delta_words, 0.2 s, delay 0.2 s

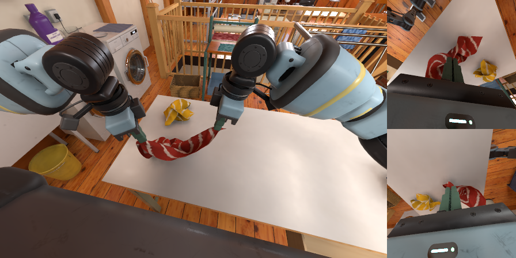R 73 301 266, -16 99 3, -22 0 -98, 2. L -146 304 225, 13 99 5, -37 0 93, 2. Base. Head 12 50. Camera 1315, 0 77 64, 100 0 0

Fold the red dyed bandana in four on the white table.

R right 36 up 39 near 20 cw 12 tipleft 1 open 3 L right 23 up 39 away 4 cw 8 close 2 B500500500
